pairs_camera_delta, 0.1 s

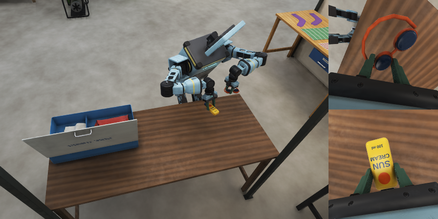R 362 -17 1701, 18 85 49, -84 40 -38, 50. L 537 -156 1826, -2 66 75, 54 64 -54, 39. Base. Camera 1488, 3 -66 -75

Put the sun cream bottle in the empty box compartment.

R: position x=-1 y=+0 z=+0 rotation rx=+0.0 ry=+0.0 rz=+0.0 grip=-4 | L: position x=-1 y=+0 z=+0 rotation rx=-0.1 ry=+0.1 rz=+0.1 grip=-4 | base forward=-3 left=-17 turn_left=-0.3
